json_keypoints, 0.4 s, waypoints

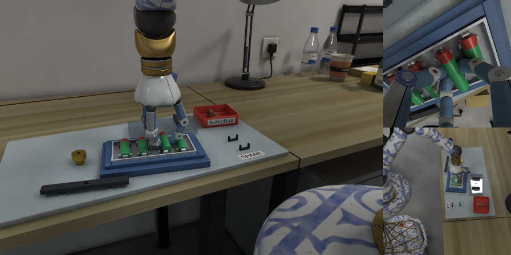R 543 7 54, 1 -1 -100, -100 -9 -1, 10, tips 0 -8 145, 22 12 146, -6 2 144. Base. Camera 92 300 326, 69 -59 -41, -65 -76 1
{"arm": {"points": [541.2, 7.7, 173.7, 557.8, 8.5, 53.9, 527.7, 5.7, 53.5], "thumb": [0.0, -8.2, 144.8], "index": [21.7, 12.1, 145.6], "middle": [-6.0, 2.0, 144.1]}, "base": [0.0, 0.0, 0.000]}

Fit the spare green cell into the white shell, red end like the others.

{"arm": {"points": [540.4, 5.7, 185.0, 559.7, 6.7, 65.2, 524.2, 3.5, 64.8], "thumb": [0.0, -11.9, 145.3], "index": [24.3, 13.4, 146.0], "middle": [-8.8, 3.9, 144.6]}, "base": [0.1, 0.0, 0.000]}
